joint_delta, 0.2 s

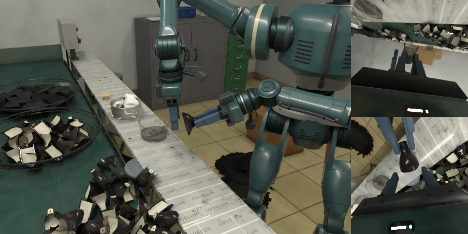R joints -33 125 13 110 -61 59 -90, 399 -356 907, -4 9 -100, 91 41 0, 62. L joints 67 -6 -93 94 -163 44 -121, 375 -293 909, 39 -82 -42, 90 43 -1, 19. Torso joints 342. Camera 1084 -10 1278, -81 -41 -42, -45 89 1

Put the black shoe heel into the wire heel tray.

R498506504509500495509500 L501500500500501500500482
